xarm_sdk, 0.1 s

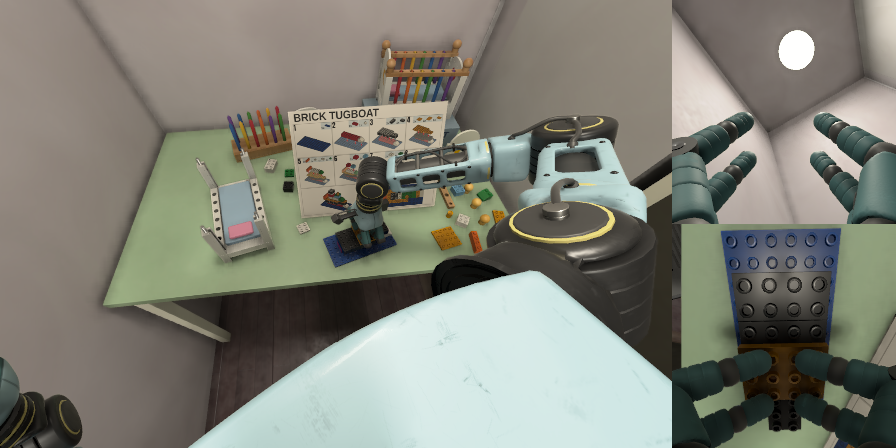R 363 -307 48, 1 0 -100, 97 -23 1, 14, tips 19 -16 107, 19 15 107, -19 15 108, -19 -15 108. L 291 216 490, 14 -27 95, -2 -96 -27, 46, tips 19 31 131, 19 -32 131, -19 -31 131, -19 31 131. Base. Head -34 57. Camera 105 -38 660, 45 -31 -84, -57 -82 0
right.set_servo_cartesian([363.0, -307.0, 47.6, 179.6, 0.2, 76.8])
right.set_gripper_position(109)
right.move_thumb(18.5, -15.5, 107.3)
right.move_index(18.6, 15.1, 107.4)
right.move_middle(-18.6, 15.2, 108.0)
right.move_ring(-18.6, -15.2, 107.9)
left.set_servo_cartesian([291.4, 215.9, 490.1, -15.8, -7.9, -179.2])
left.set_gripper_position(351)
left.move_thumb(18.6, 30.9, 131.2)
left.move_index(18.6, -31.5, 130.5)
left.move_middle(-18.6, -31.5, 130.5)
left.move_ring(-18.6, 30.9, 131.5)
base.move(0.0, 0.0, 0.0)
head.move(-34.5, 57.3)

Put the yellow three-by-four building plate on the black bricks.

right.set_servo_cartesian([362.3, -307.7, 32.7, 179.7, 0.2, 76.8])
right.set_gripper_position(0)
right.move_thumb(18.6, -2.7, 97.6)
right.move_index(18.6, -3.9, 91.4)
right.move_middle(-18.6, -4.6, 90.8)
right.move_ring(-18.6, 4.7, 91.0)
left.set_servo_cartesian([293.1, 214.8, 489.9, -15.8, -8.0, -179.2])
left.set_gripper_position(354)
left.move_thumb(18.6, 31.7, 130.5)
left.move_index(18.6, -31.8, 130.6)
left.move_middle(-18.6, -31.8, 130.6)
left.move_ring(-18.6, 30.8, 131.5)
base.move(0.1, -0.1, 0.0)
